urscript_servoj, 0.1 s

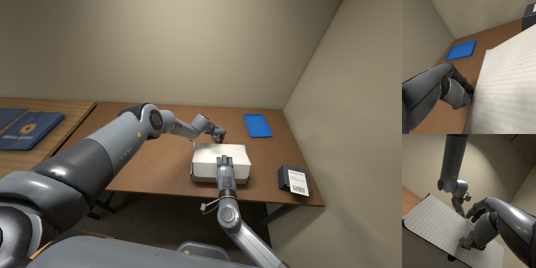R joints -12 24 -50 101 -91 -43 106, 456 -26 156, 74 7 -67, 67 7 74, 50, tips 17 14 124, 27 80 125, 6 80 125, -16 81 121. L joints 81 14 -142 48 43 16 93, 662 -16 69, -10 -9 -99, -73 69 1, 0, tips 15 -38 123, 24 -48 124, 6 -44 69, -13 -41 62. Torso joints 834. Base. Head 9 49. Camera 127 12 746, 65 10 -75, 15 -99 0
servoj([-0.2011, 0.4261, -0.8726, 1.7659, -1.5898, -0.7571, 1.8487]) # right
rq_move(123) # right
set_thumb([0.017, 0.014, 0.124]) # right
set_index([0.027, 0.080, 0.125]) # right
set_middle([0.006, 0.080, 0.125]) # right
set_ring([-0.016, 0.081, 0.121]) # right
servoj([1.4214, 0.2446, -2.4807, 0.8463, 0.7468, 0.2869, 1.6234]) # left
rq_move(255) # left
set_thumb([0.015, -0.038, 0.123]) # left
set_index([0.024, -0.048, 0.124]) # left
set_middle([0.006, -0.044, 0.069]) # left
set_ring([-0.013, -0.041, 0.062]) # left
set_torso([0.834])
set_base([0.000, 0.000, 0.0000])
set_head([0.1508, 0.8517])

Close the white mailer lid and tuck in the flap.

servoj([-0.1940, 0.4226, -0.8706, 1.7584, -1.5899, -0.7559, 1.8514]) # right
rq_move(126) # right
set_thumb([0.017, 0.015, 0.124]) # right
set_index([0.026, 0.080, 0.125]) # right
set_middle([0.006, 0.079, 0.124]) # right
set_ring([-0.016, 0.080, 0.121]) # right
servoj([1.4160, 0.2351, -2.4921, 0.8274, 0.7505, 0.2967, 1.6309]) # left
set_thumb([0.016, -0.040, 0.122]) # left
set_index([0.024, -0.049, 0.124]) # left
set_ring([-0.013, -0.041, 0.061]) # left
set_base([0.000, 0.000, -0.0003])
